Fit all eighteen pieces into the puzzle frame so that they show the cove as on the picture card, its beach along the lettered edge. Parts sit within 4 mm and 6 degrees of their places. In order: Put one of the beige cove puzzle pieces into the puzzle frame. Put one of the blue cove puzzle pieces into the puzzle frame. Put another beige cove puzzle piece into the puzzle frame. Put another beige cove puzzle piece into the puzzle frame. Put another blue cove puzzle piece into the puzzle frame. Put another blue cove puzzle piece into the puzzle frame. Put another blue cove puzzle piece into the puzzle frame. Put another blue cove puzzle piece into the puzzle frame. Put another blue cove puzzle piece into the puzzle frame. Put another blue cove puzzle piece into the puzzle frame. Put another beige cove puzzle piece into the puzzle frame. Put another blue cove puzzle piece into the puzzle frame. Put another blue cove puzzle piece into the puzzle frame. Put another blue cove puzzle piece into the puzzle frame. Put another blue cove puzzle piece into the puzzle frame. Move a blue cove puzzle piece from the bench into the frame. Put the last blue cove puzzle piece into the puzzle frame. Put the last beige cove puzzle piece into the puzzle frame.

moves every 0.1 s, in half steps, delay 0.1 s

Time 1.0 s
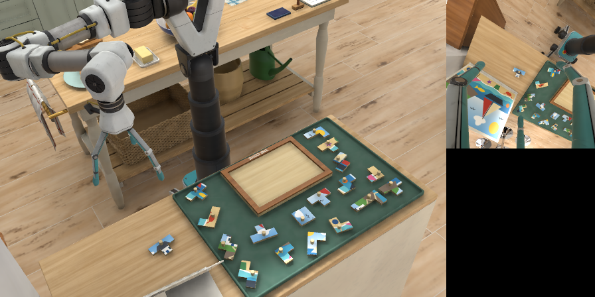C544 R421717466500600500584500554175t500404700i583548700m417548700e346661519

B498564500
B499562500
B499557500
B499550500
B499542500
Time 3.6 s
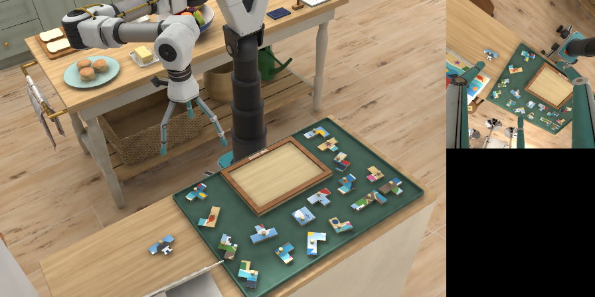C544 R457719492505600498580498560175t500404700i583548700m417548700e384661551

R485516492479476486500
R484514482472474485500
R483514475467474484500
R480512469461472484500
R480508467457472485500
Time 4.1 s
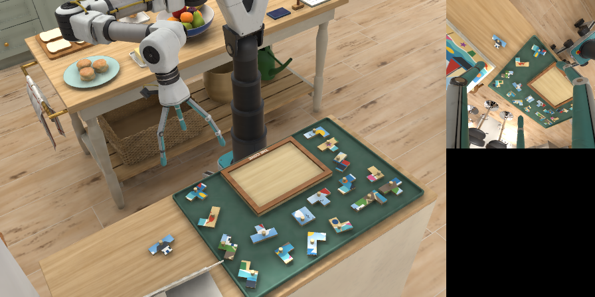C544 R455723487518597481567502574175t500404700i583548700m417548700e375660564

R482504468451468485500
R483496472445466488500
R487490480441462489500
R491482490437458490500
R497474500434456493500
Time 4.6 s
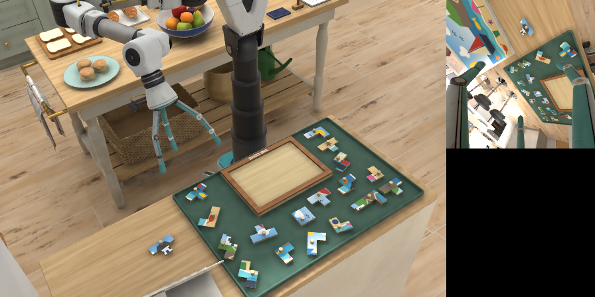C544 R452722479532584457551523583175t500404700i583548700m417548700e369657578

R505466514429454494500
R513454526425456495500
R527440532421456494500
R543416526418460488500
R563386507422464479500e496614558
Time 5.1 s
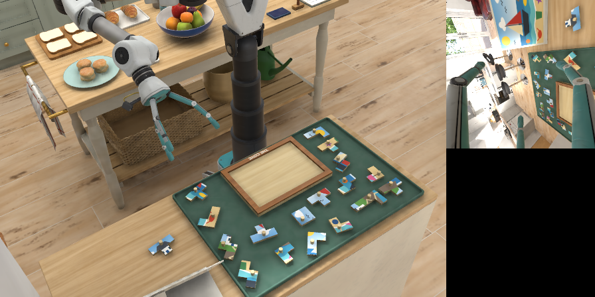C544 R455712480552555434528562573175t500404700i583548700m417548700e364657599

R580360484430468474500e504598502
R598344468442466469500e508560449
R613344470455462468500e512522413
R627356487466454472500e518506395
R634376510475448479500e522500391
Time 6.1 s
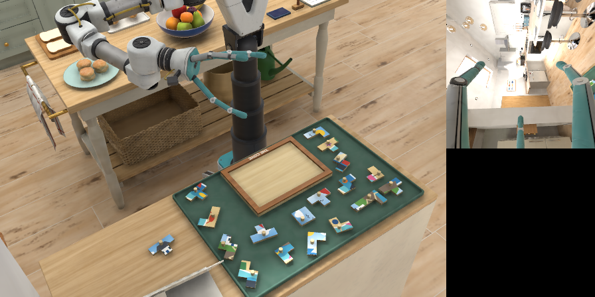C544 R501666486594507468510587549175t500404700i583548700m417548700e370670576

R575552537512462551500e548470407
R554560521513472559500
R533560500511484563500
R514556482510496567500
R494554467507506570500
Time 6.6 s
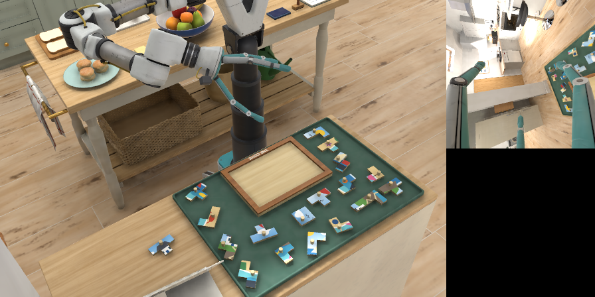C544 R514679492590542491469579553175t500404700i583548700m417548700e380664557

R472554463505510574500e554448440
R450554469507510575500e550442448
R431552487508508574500e543444461
R418548502508504571500e531450474
R410540514508500565500e525458483
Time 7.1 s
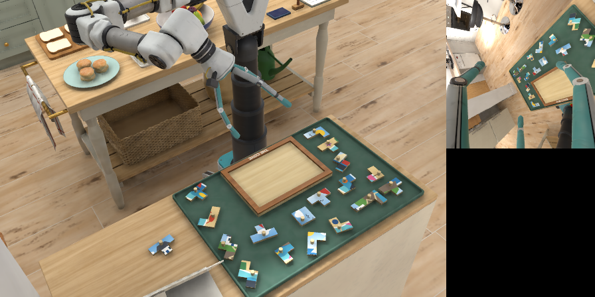C544 R504694487559580491438552558175t500404700i583548700m417548700e390654545

R407530520510500561500e519462488
R407520520510500556500e516468491
R411512519510502550500e512470495
R419504518509502546500e510472496
R427496515507504540500e507476499
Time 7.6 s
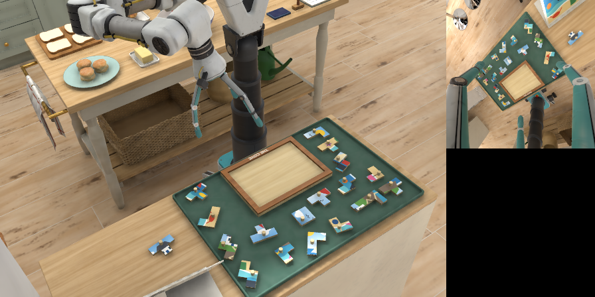C544 R483701489524597496424521561175t500404700i583548700m417548700e394646542

R436492513507504534500e507478499
R446492512504504529500e506482500
R458490511505502523500
R470492509502502517500
R481494506
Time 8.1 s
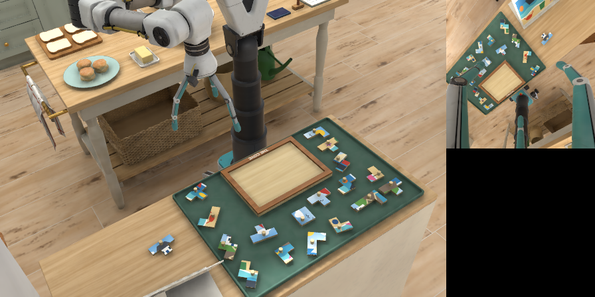C544 R470700491503600500423503563175t500404700i583548700m417548700e396642542

hold
hold
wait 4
R503496506
R504494507
hold
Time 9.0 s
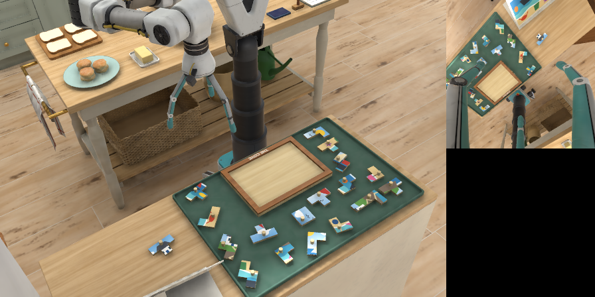C544 R468700492500600500423500564175t500404700i583548700m417548700e396641542

hold
R503496506
hold
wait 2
R501500504
R500508503e497528497
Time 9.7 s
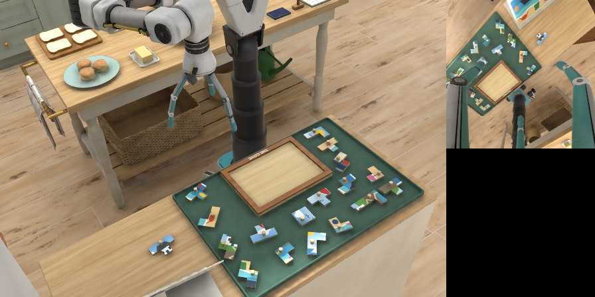C544 R469699492500600500423500564175t500404700i583548700m417548700e396641542

R500520503e497550494
R500534503e499568493
R500544503e499580493
R500556503e499586493
R501566504e497590494
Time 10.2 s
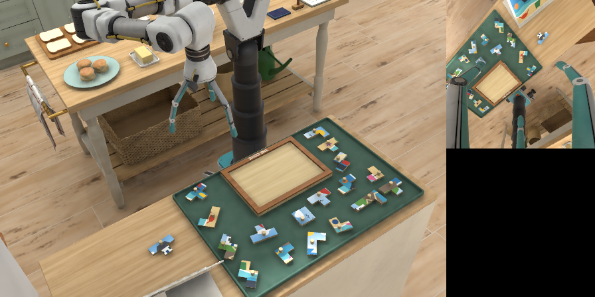C544 R468705492500600500423500564175t500404700i583548700m417548700e396649541

R501566504e496588496
R501562504e499580496
R501556504e499576496
R500552503e499568499
R501552501500500500500e499570499
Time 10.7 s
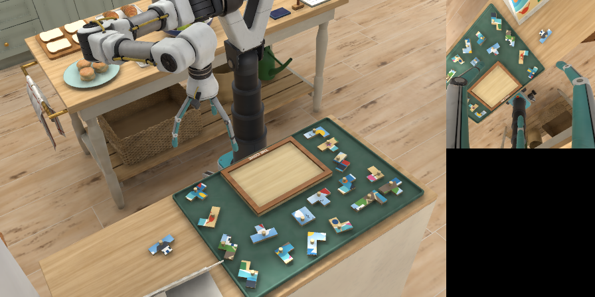C544 R469718492500600500423500564175t500404700i583548700m417548700e396665539

R501554501e499574496
R501552504e500568497
R501552504e499570496
R501550504e500566497
R503554503e500572494
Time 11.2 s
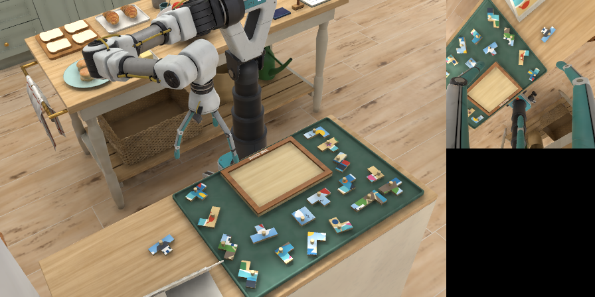C544 R469730492500600500423500564175t500404700i583548700m417548700e396679538

R501556501e500574494
R501560501501500501500e500578494
R500558503e500576494
R501560504e500578494
R501560504e497578494
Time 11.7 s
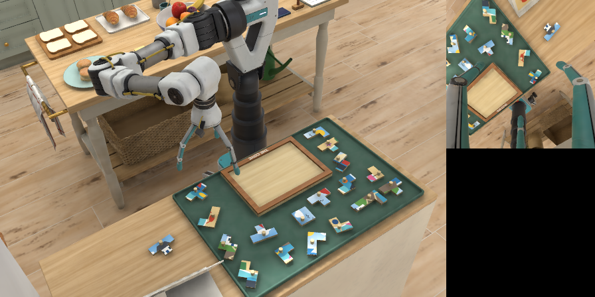C544 R469742492500600500423499564175t500404700i583548700m417548700e397693537

R501558504e497578494
R500558503e497578494
R500556503e497580494
R500552503e499580493
R501544504e500576492
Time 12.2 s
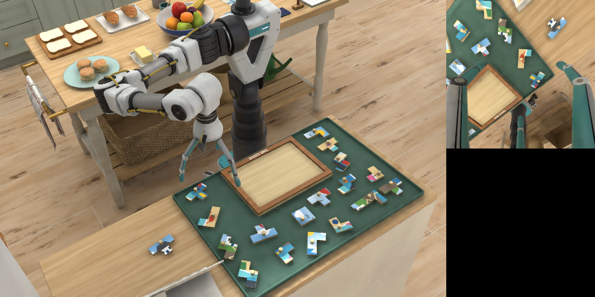C544 R469754492500600500423499564175t500404700i583548700m417548700e397709535

R501532504e500560494
R501518504499500499500e500542497
Re500524500
R500500506
hold
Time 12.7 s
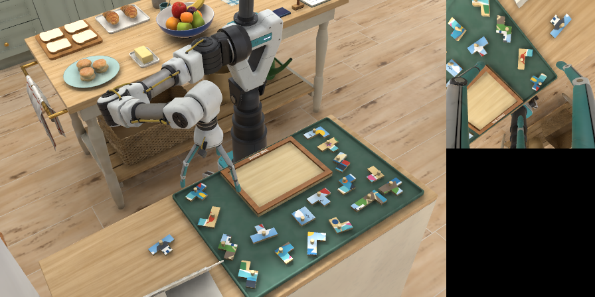C544 R468759492500600500423500564175t500404700i583548700m417548700e398720534

hold
hold
hold
R501502501t500502500i498499500m502499500
R501504499t500508500i493496500m507496500
R499512496500502500500t500512500i490494500m510494500
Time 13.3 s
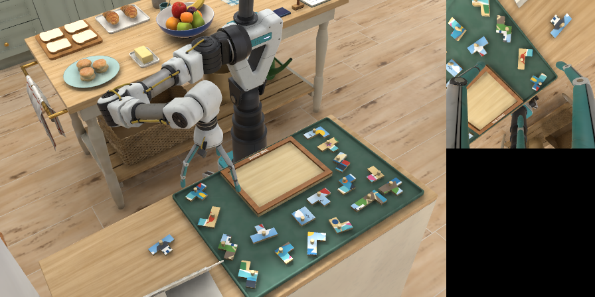C544 R469759492500600500423500564175t500405700i582547700m418547700e398720534

R498518491t500511500i490494500m510494500
R496524490500504500500t500511500i490495500m510495500
R496528487t500511500i490495500m510495500
R496530484500504500500t500511500i491495500m509495500
R496532484t500511500i491494500m509494500
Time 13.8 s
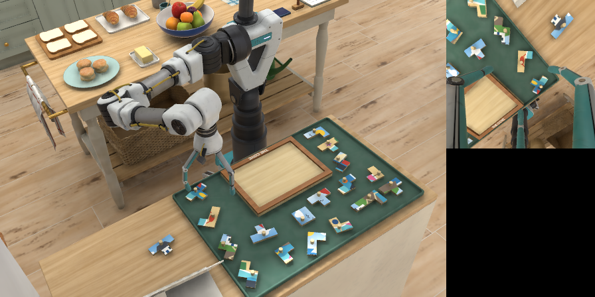C544 R468764490500600500424500565136t500426700i564538700m436538700e397721534

R496534484499504501500t500511500i491494500m509494500
R496534484t500511500i490494500m510494500
R496532484499504501500t500511500i490494500m510495500
R495532486500504500500t500511500i490494500m510494500
R495532483t500512500i490494500m510494500
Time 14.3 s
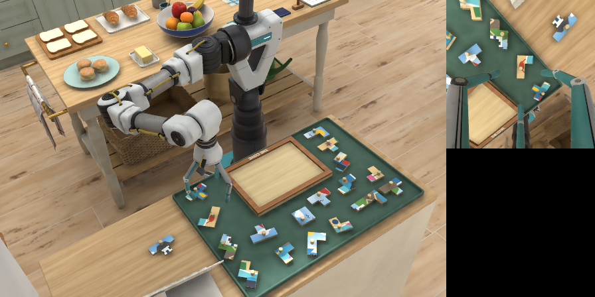C544 R467772486500600500426500567096t500446700i547527700m453527700e397722535

R495532483500504500500t500512500i490494500m510494500
R496536484t500512500i490494500m510494500
R496540487t500512500i489494500m510494500
R498542489500502500500t500512500i489494500m511494500
R498540491t500513500i489494500m511494500
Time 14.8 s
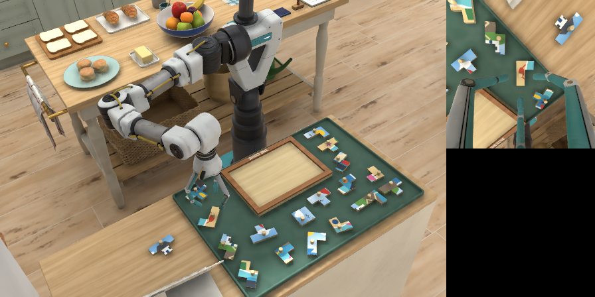C544 R466779482500600500427499568061t500465700i532518700m467519700e397723535

R499532496t500511500i489494500m511494500
R499522499497502500500t500506500i495497500m505497500
R499512501t500501500
Rt500506498i494496498m506496498
R501500501500500500500t500501500i498499500m502499500
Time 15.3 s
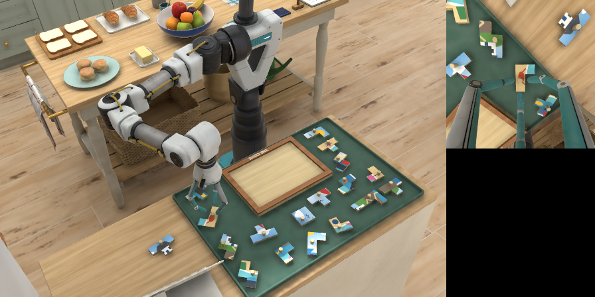C544 R466785481500600500428500569036t500477700i521512700m478513700e396724535

hold
hold
Rt500499500
R501498501
R501504501
R503508500
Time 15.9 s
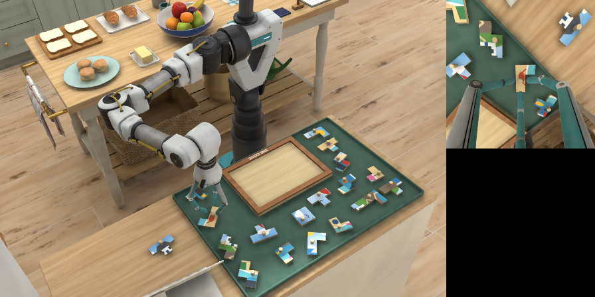C544 R466785481500600500428500569032t500478700i519511700m480511700e396725535

R501510501
R501510501
R501512501
R501512501
R500512503
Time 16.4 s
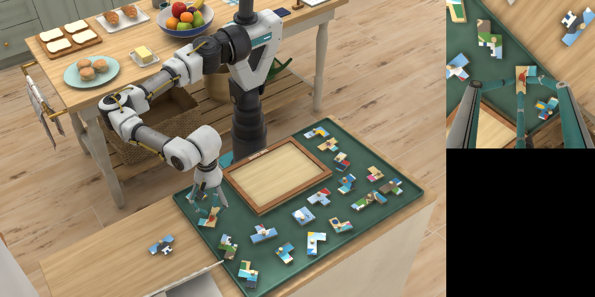C544 R466788481500600500428500569032t500478700i519511700m480511700e396725535

R501510504t500502499i497499499m503498499
R501508504t500507498i491495497m509495497
R500506503t500501499i498499499m502499499
R500504503t500506499i493496498m507496498
R500504503t500498502i504502502m497502502
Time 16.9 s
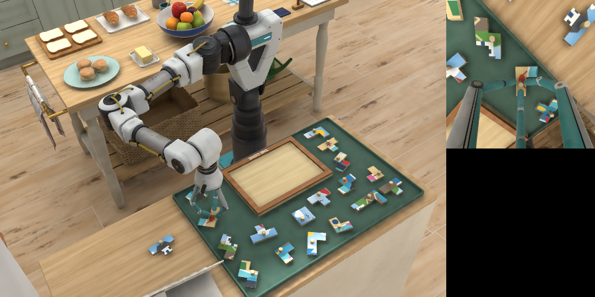C544 R466790481500600500428499569022t500481698i514508698m486508698e396725535

R501504501m497502502
hold
R501502501t500499500
R501502504
R501504504
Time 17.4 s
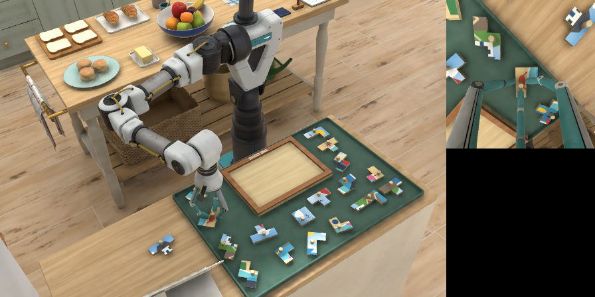C544 R466791480500600500428500569026t500480700i517510700m483510700e396726535

R501504504
R500504503
R500504503
R500504503
hold
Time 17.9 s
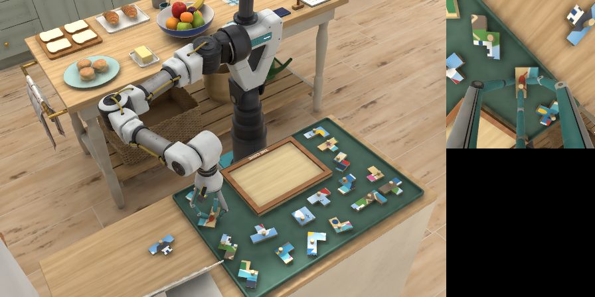C544 R466792481500600500428500569026t500480700i517510700m483510699e396726535

R501498501
hold
Rm499501501
hold
Rm499500500
hold
Rt500503500i497498500m502498500
R501500504499500499500t500504499i496497499m504497499
Rt500508497i490494496m510494497
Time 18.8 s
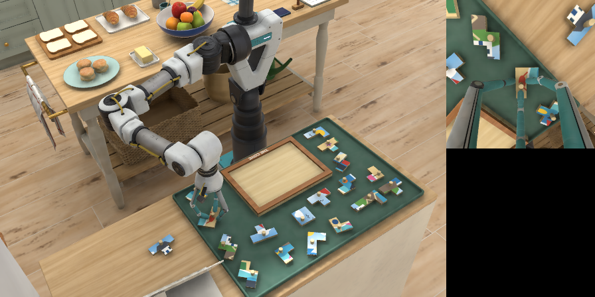C544 R466792481500600500428500569026t500481700i517510700m483510699e396726535

Rt500510496i486492494m514492495
Rt500512496i484490494m513492495
R501498501t500507498i492495497m508495497
Rt500504500i495497499m505497499
Rt500504499
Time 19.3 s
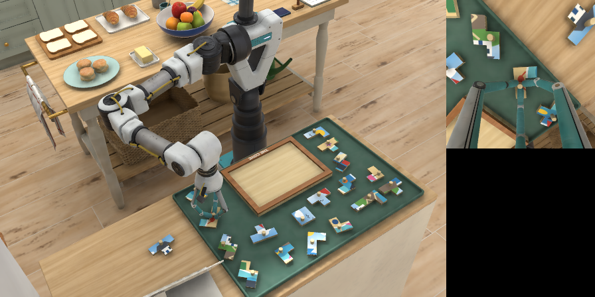C544 R466793481500600500428500569008t500488697i508505697m492505697e396726536

R500494503m505497498
R500476503
R501454504
R509434513500492500500
R520426525500480500500
R540432547499458501500
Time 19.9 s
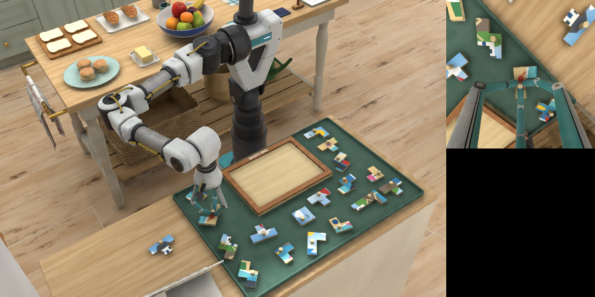C544 R466786481501600500426500568008t500488697i508505697m492505697e396725535

R558448569499436501500
R579466593499416501500
R593482608501402501500
R601492616501392501500
R604496619501388501500
